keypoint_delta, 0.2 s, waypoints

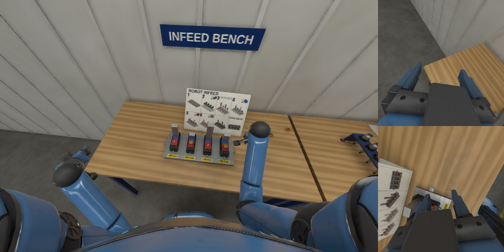R 336 673 371, 21 96 19, 38 10 -92, 52. L -517 586 275, -56 60 57, 68 -5 73, 94. Base. Camera 851, 0 79 61, 100 0 0

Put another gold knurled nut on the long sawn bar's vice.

R510504499500501498500499498 L499500501501502499500501500 B500500500
